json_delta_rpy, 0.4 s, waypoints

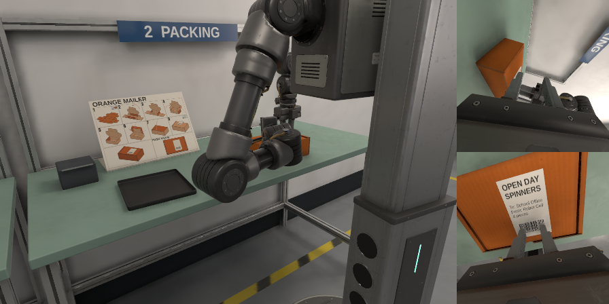R 454 -34 101, 0 0 -100, 16 -99 0, 30. L 362 130 159, 95 -27 -17, 18 -1 98, 40. Base. Camera -543 632 434, 88 -35 -32, -38 -92 -3

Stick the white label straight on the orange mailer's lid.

{"right": {"position": {"x": 4.5, "y": -44.8, "z": 58.8}, "rotation": {"roll": 0.0, "pitch": 0.1, "yaw": -0.1}, "grip": 0.41}, "left": {"position": {"x": -0.4, "y": -0.3, "z": 0.8}}}
